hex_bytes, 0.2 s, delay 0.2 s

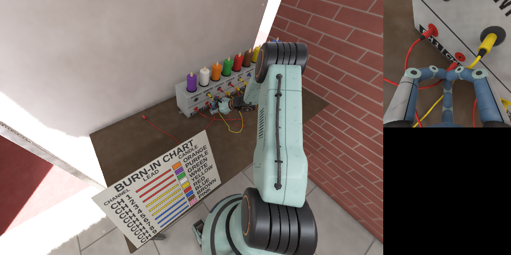R 126 699 658, -59 67 46, 62 0 79, 0, tips 0 -9 134, 5 3 131, -8 6 134. Base. Head -28 54. Camera 749, 0 81 59, 100 0 0

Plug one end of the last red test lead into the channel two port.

82D81A8318087F57FBFE1800800800800800800800800800800800800800800
